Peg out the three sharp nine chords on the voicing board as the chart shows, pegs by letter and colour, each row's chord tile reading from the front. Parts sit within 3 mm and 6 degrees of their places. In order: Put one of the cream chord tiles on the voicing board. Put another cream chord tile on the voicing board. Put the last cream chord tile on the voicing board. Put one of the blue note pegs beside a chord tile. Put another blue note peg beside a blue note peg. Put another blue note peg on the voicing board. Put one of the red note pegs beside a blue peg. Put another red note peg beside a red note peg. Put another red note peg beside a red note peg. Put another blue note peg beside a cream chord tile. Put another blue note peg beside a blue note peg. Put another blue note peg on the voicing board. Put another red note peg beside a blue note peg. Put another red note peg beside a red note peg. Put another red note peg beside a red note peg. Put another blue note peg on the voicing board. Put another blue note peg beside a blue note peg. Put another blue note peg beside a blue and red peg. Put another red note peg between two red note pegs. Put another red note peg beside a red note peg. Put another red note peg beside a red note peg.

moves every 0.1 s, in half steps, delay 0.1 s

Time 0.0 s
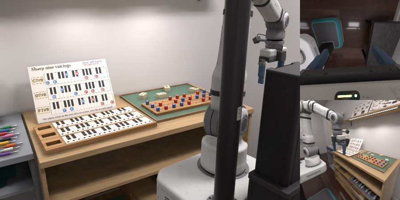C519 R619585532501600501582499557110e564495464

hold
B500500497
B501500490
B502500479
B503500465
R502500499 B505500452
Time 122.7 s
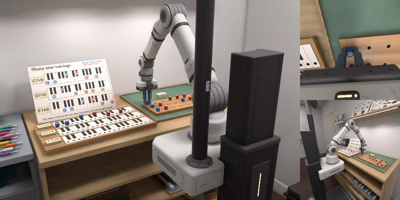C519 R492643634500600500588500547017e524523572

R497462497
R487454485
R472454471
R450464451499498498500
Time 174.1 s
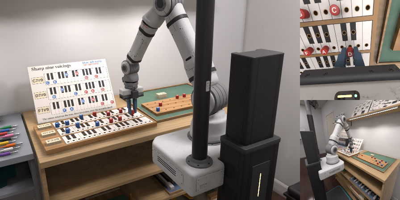C519 R474639587500600500586500551017e518509546

R500504500
R501508502
R501508502
R500508500
R500512500
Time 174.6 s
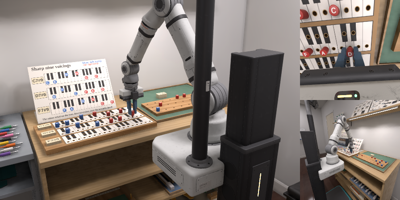C519 R474640587500600500586500551017e517510547

R500516500
R500514500
R500510500
R500506500
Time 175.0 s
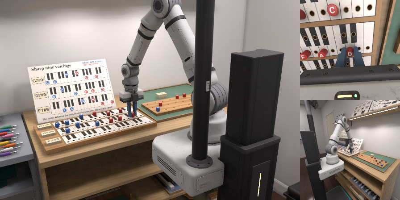C519 R474643587500600500586500551017e515511548

hold
hold
R500500500500500500510
hold
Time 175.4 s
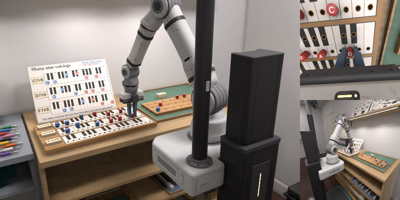C519 R474644587500600500586500551019e515511549

hold
hold
R502498499
R502494499
R500488500
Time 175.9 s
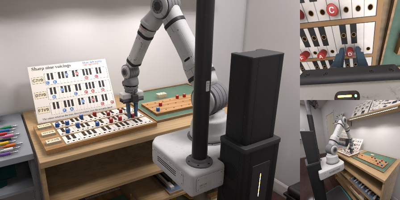C519 R474644587500600500586500551027e516511548

R500478500
R503468501500500500504
R515460512
R530460526
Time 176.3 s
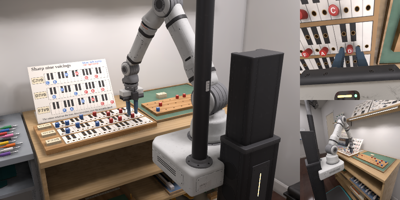C519 R474639587500600500586500551027e518509546

R552470548
R571482563
R580492570
R582498570500502500500
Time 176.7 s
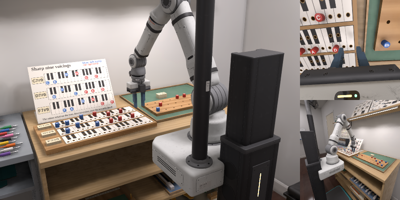C519 R487633599500600500586500551031e528507549

R582500570
R583500572
R583500572
R583500572
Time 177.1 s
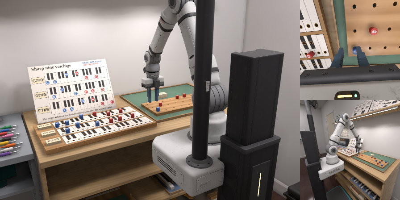C519 R505632614499600500587501550031e535508557

R581500572502502499500
R581500572
R582502570
R583502572
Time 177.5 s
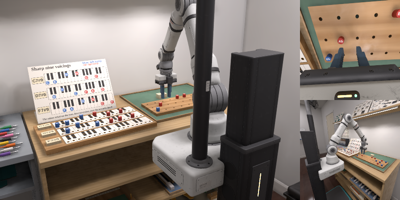C519 R523632630499600500587501549031e542512565

R583500572499502498500
R583500572
R580500570
R580500570
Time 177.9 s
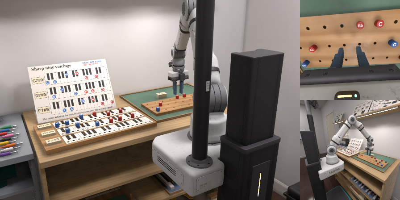C519 R539633644500600499587500549031e548516572

R581500572502502499500
R583500572
R583500572
R580500570
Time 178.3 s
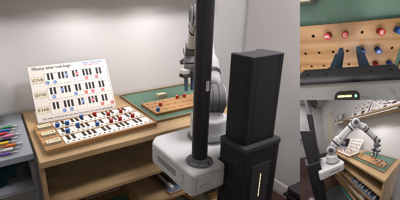C519 R556633660500600500588500548031e556524582

R578502569
R574506566500502500500
R565512556
R550516543
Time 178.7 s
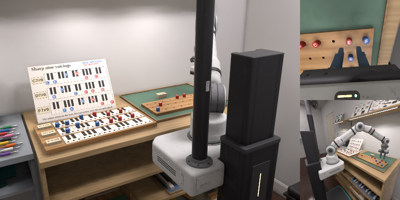C519 R573633675500600499588500548031e565536591

R529516524
R512516511502500499500
R503510503
R500504500
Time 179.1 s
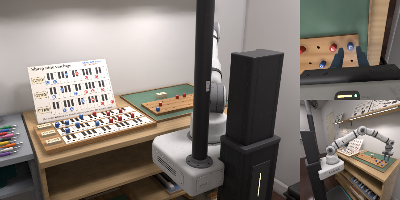C519 R581637682500600500588500547031e569545596

hold
hold
R500508500
R499516498
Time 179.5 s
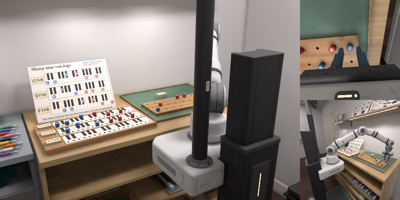C519 R581638682500600500588500547031e569545596

R499524498
R500524500
R500520500
R500514500
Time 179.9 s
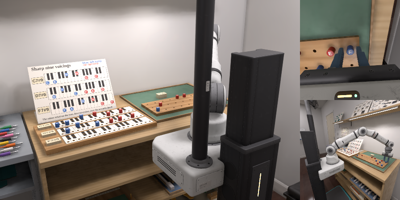C519 R581643681500600500588500547031e569547597

hold
hold
R500498500500500500469
hold
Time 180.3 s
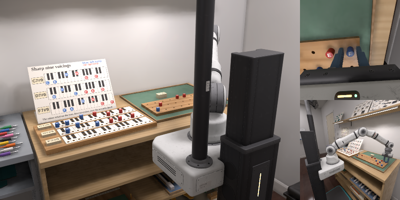C519 R580644681500600500588500547029e569547598

R500500500
hold
hold
hold
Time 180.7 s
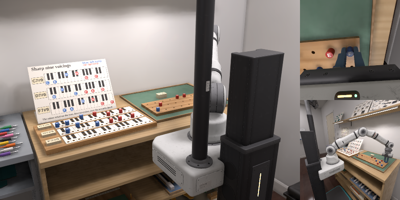C519 R580644681500600500588500547017e569547598

R500498500
R500492500
R500482500
R500470500
R497462497
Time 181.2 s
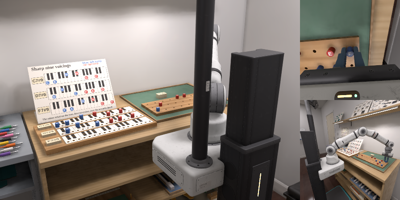C519 R580641681500600500588500547017e569546597

R484456484
R466454467
R445462447
R429476431
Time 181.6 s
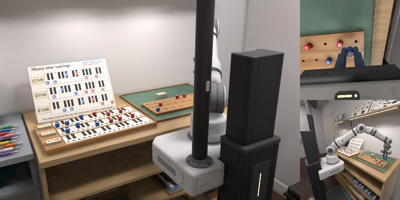C519 R573631675500600500588500547017e565535590

R422488424
R420496423
R420500423
R420498423500498500500
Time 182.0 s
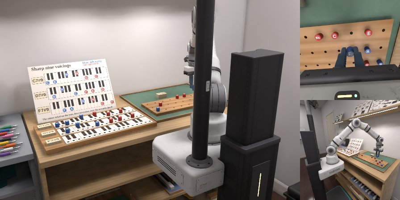C519 R556630658500600500588500547017e556522579

R420498423
R420498423
R420500423
R420500423
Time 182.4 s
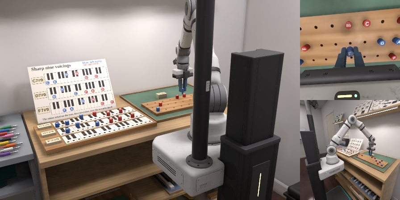C519 R539630641500600501588499548017e548514568

R422498423
R422498423498498501500
R421500425
R421500425
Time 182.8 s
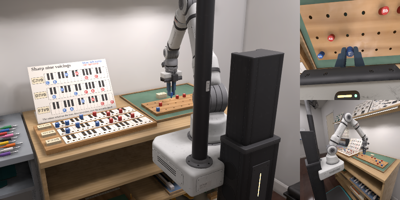C519 R521630624500600500587499549017e541508559

R420498423
R420498423
R421500425
R421500425
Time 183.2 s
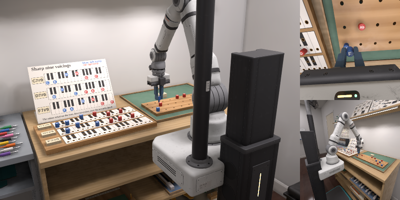C519 R506630609500600500587499549017e536506552

R420498423500498500500
R420500423
R421500425
R419500426
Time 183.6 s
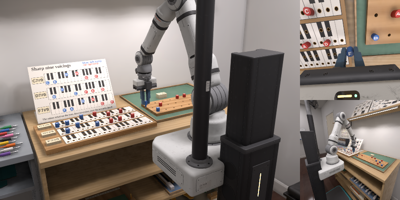C519 R487630590501600501587499549017e528504542

R418498424
R418500424
R419500426498498501500
R419500426
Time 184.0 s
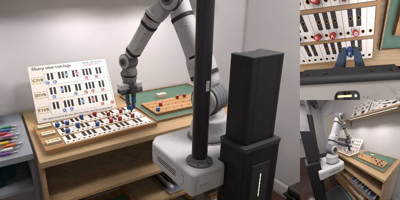C519 R469630573501600500587499550017e521504536

R419500426
R419500426
R418500424
R416500424
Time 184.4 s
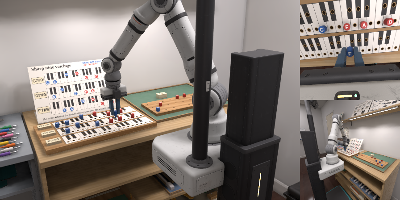C519 R452630556501600500586499550017e513506530

R418500424501498502500
R419502426
R419508428
R425516432
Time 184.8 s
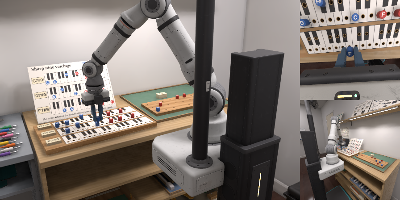C519 R435631540500600501586499551017e503511523

R440528446
R458534463
R479532482
R494524494
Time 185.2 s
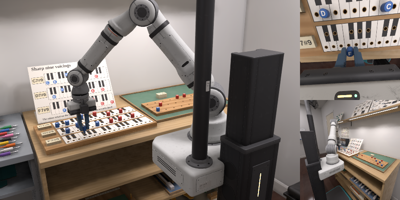C519 R425637531500600500586500551017e494517520

R499512498
R500504500
hold
hold
R502504499
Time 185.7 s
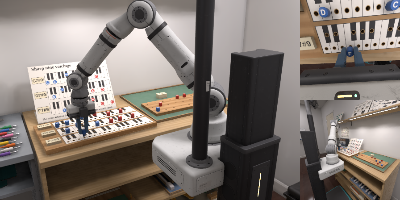C519 R425639531500600500586500551017e493517520

R502508499
R502510499
R502508499
R500512500
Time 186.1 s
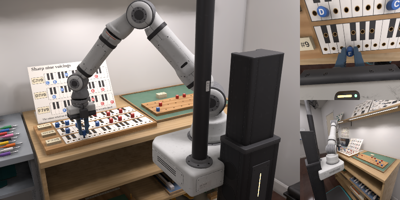C519 R426641531500600500586500551017e492518521

R500514500
R500514500
R500512500
hold
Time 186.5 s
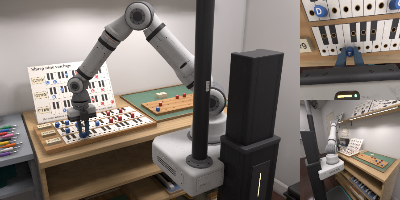C519 R426643531500600500586500551017e490519521

hold
hold
hold
R500500500500500500510
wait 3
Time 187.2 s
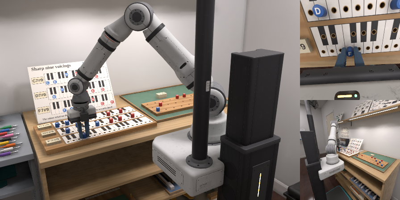C519 R426644531500600500586500551025e490519521

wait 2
R500498500
R500492500
R500482500
R500472500
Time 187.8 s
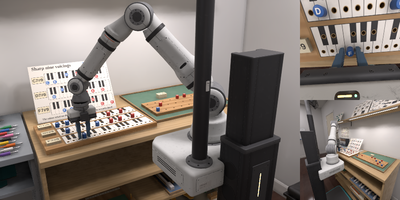C519 R425643531500600500586500551027e491519521

R508464506500500500504
R523458518
R544464536
R565476556
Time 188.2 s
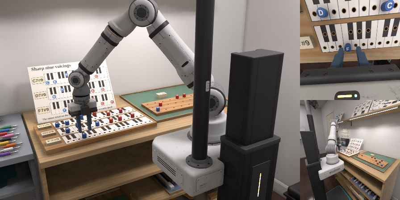C519 R428636532500600500586500551031e496515521

R577488567
R582496570
R581498568
R582500570
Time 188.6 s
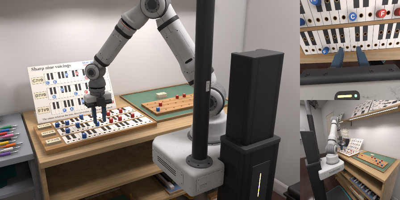C519 R445633548499600500586500551031e509508528

R584500569500502500500
R582500570
R582500570
R582500570
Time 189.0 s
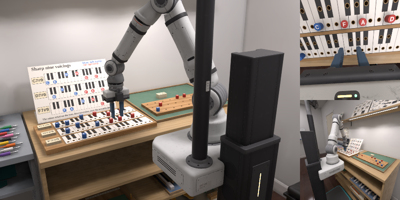C519 R461633561499600500586501550031e516505532

R582500570
R582498570501502497500
R582498570
R582500570
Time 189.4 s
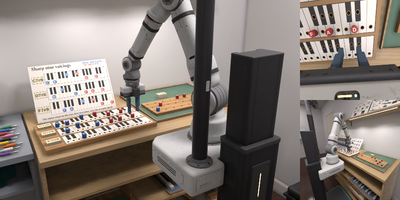C519 R481633579500600500587500549031e527503539

R583500572
R581500572500500500500
R581500572
R581500572
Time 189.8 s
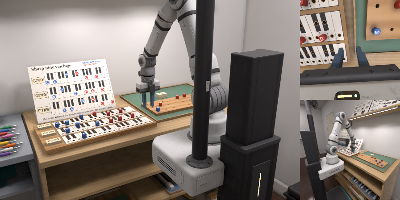C519 R499633594499600499587501549031e534504545

R582500570
R582500570502502499500
R583500572
R583500572
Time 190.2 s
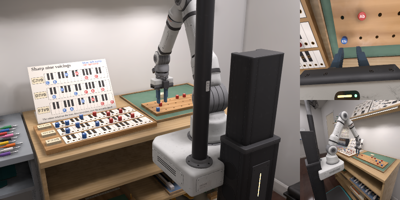C519 R514633608499600500587501549031e539505551

R581500572
R581500572
R581502574
R583502572499502498500
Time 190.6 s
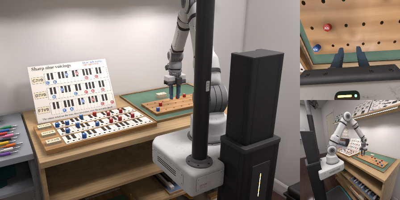C519 R534633625499600500587501549031e548509562

R583500572
R583500572
R582500570
R582500570
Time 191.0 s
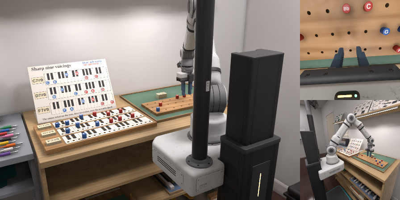C519 R550633639500600499588501548031e554514569

R580500570502502499500
R577504567
R570508559
R558514548
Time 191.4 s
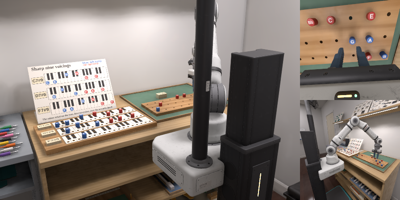C519 R568633654500600500588500547031e562522578

R538516534
R518518515
R506514504
hold
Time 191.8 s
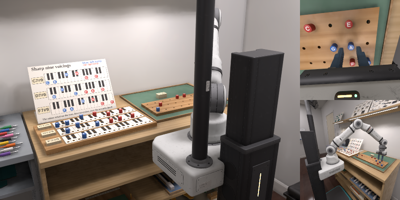C519 R576637662500600500588500547031e566529585

hold
hold
R500508500
R501518502
R501524502
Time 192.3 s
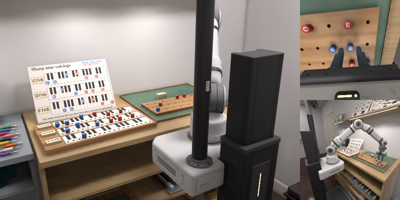C519 R577638662500600500588500547031e566529585

R500524500
R499520498
R500512500
R500506500
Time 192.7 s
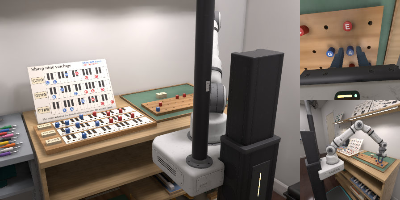C519 R577643662500600500588500547031e567531587

hold
hold
R500498500500500500469
hold
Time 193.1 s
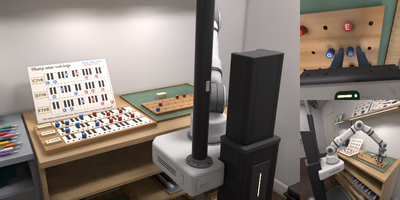C519 R577644662500600500588500547031e567532587

hold
hold
hold
hold
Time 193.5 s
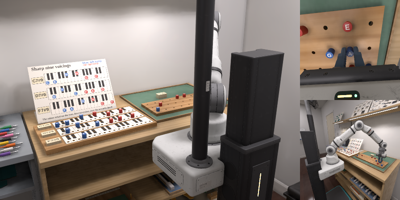C519 R577643662500600500588500547017e567531587

hold
R500492500
R502484499
R500472500
R497462497
R484454484
